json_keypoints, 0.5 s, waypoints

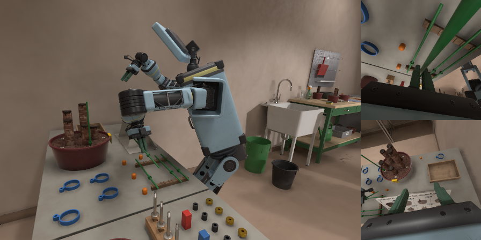R 563 -262 1205, 52 37 -77, 57 -82 0, 64. L 333 217 879, -31 35 -88, -75 -67 0, 7. Base. Camera 156 1167 1301, 0 -97 -25, -100 -1 4
{"right": {"points": [500.1, -306.3, 1297.1, 538.6, -227.8, 1204.7, 586.9, -297.0, 1204.6]}, "left": {"points": [370.8, 175.4, 985.2, 323.2, 207.9, 879.1, 343.0, 225.6, 879.0]}, "base": [0.0, 0.0, 0.000]}

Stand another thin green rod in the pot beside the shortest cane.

{"right": {"points": [500.2, -306.4, 1297.2, 538.7, -227.9, 1204.8, 587.0, -297.1, 1204.7]}, "left": {"points": [432.3, 152.2, 1073.0, 428.0, 143.0, 953.0, 437.8, 160.5, 953.0]}}
